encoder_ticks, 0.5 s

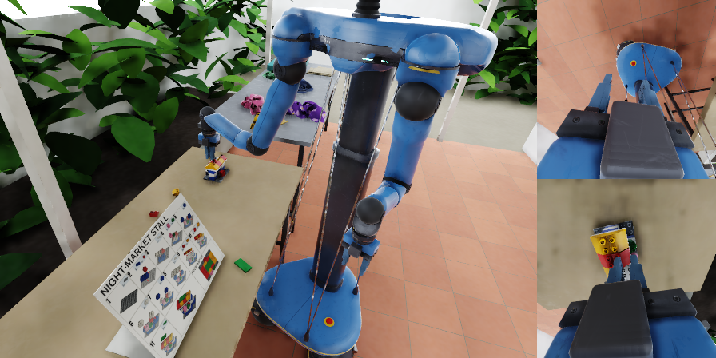R joints 89 15 89 0 -104 -112, 86 -661 116, 1 0 -100, 39 -92 0, 16. L joints 4 -27 136 0 -109 -4, 260 230 146, 0 0 -100, 0 -100 0, 50. Torso joints 715. Base. Camera 967 424 898, -65 -52 -55, -65 76 5
3066,2219,3061,2053,862,771,16,2098,1742,3598,2046,803,1997,50,715,0,0,2048

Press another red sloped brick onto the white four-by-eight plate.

3065,2222,3016,2053,902,772,16,2087,1743,3600,2044,801,2007,50,714,0,0,2048
